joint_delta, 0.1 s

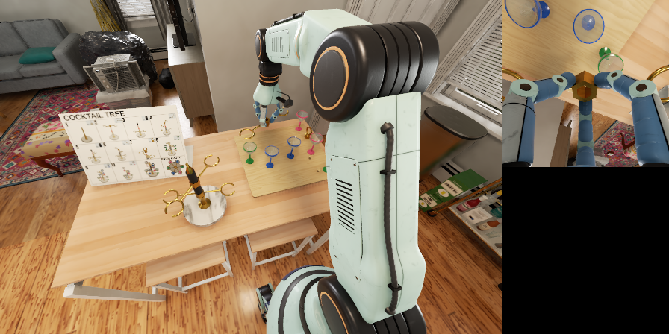R joints 2 27 75 0 71 -88, 564 -18 1124, 1 -1 -100, 6 100 -1, 26, tips 0 -22 146, 18 10 145, -18 11 146. Torso joints 304. Base. Head -16 52. Camera 42 189 1550, 59 -17 -79, -27 -96 0

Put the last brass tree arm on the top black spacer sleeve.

R446451543496509414485t500516493i481490489m519488489 B500500500
